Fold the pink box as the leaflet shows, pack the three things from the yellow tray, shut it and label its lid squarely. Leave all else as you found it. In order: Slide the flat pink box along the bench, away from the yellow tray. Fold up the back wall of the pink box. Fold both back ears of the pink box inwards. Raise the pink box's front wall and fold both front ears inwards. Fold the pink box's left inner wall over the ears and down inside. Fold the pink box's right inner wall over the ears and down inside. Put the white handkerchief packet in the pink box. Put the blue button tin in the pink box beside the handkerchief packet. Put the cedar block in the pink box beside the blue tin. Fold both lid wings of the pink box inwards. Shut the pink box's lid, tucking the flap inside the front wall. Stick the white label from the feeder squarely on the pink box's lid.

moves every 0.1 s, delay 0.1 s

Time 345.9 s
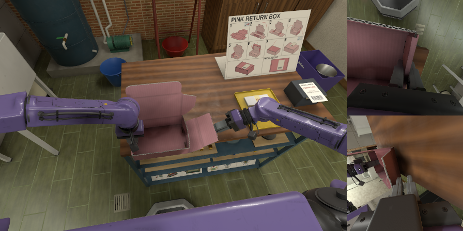C558 R542652328415552488552585507013e627587270 L461657317491600499402491485014e400561285 E491557

R477477497499500507500
R486488498
hold
hold
hold
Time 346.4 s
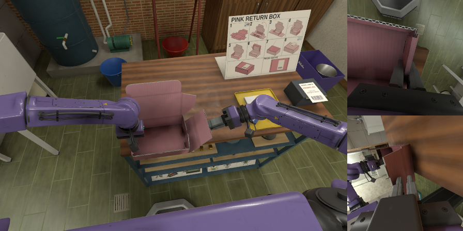C558 R535645327412545488545589506012e627586271 L461657317491600499402491485014e400561285 E491557

R483503498499499505534e494514504
R467506496499499509500
R454505494498499511500
R454502494
R459499494500500497500
R465498494502500487500
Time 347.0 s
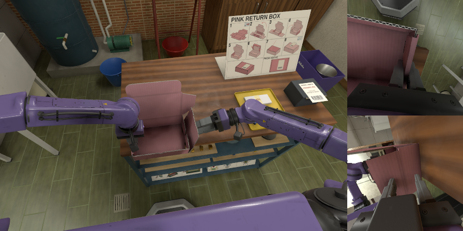C558 R524646326408537486537593505047e623593274 L461657317491600499402491485014e400561285 E491557

R476499495504500477500
R485500496505500471500e494483520
R491503498505500467500e490485523
R493504499505500466500
R495506500506500465500
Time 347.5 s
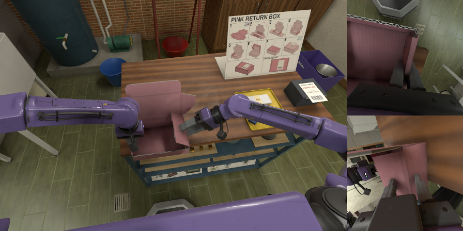C558 R513646324420558488558581509046e620590282 L460657317491600499401491486014e400562285 E491557

R496507500506500465500
R497510500506500464500e466492538
R498512501505500464500e460493539
R499516501505500464500e453495539
R501520501506500465500
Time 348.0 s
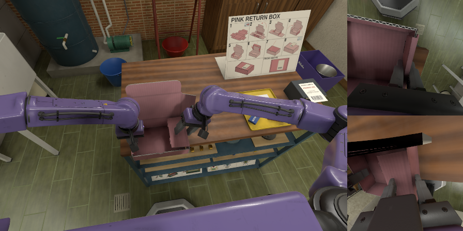C558 R511649324461592494591539514046e609586296 L461657317491600499402490485014e400562285 E491557

R509524502506500466500
R516525503505500468500
R517518503503500477500
R511510502502500487500
R505503501
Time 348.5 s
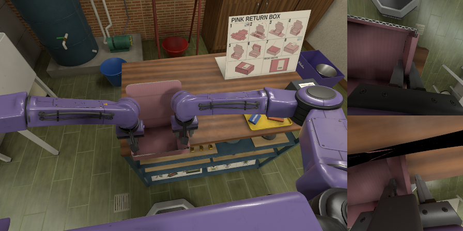C558 R513657324503600500599497515047e591582308 L461657317491600499402491485014e400562285 E491557

hold
hold
R501500499500500500460
R501500499500501500460
R501500499500501500469
